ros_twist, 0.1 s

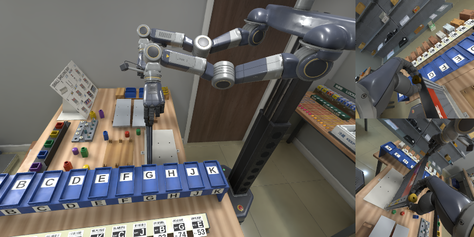R 646 -130 1190, 0 -1 -100, 0 100 -1, 25, tips 15 27 124, 24 67 125, 7 66 126, -10 40 66, -22 39 60. L 647 192 1190, 0 0 -100, 0 -100 0, 24, tips 15 -27 124, 24 -65 125, 7 -66 125, -10 -40 66, -22 -40 59. Base. Camera 657 729 1610, -18 -77 -61, -98 15 10

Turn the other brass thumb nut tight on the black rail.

right_twist: {linear: {x: 0.000, y: 0.000, z: 0.000}, angular: {x: 0.00, y: 0.00, z: 0.00}}
right_gripper: {position: 0.008}
right_thumb: {thumb_x: 0.011, thumb_y: 0.077, thumb_z: -0.018}
right_index: {index_x: -0.010, index_y: -0.024, index_z: -0.009}
right_middle: {middle_x: -0.010, middle_y: -0.027, middle_z: -0.012}
right_ring: {ring_x: 0.000, ring_y: -0.002, ring_z: -0.015}
right_little: {little_x: 0.007, little_y: 0.011, little_z: -0.010}
left_twist: {linear: {x: 0.000, y: 0.000, z: 0.000}, angular: {x: 0.00, y: 0.00, z: 0.00}}
left_gripper: {position: 0.012}
left_thumb: {thumb_x: 0.010, thumb_y: -0.123, thumb_z: -0.037}
left_index: {index_x: -0.009, index_y: 0.052, index_z: -0.019}
left_middle: {middle_x: -0.005, middle_y: 0.052, middle_z: -0.027}
left_ring: {ring_x: 0.000, ring_y: 0.000, ring_z: -0.021}
left_little: {little_x: 0.000, little_y: 0.000, little_z: 0.000}
cmd_vel: {linear: {x: 0.000, y: 0.000}, angular: {z: 0.00}}
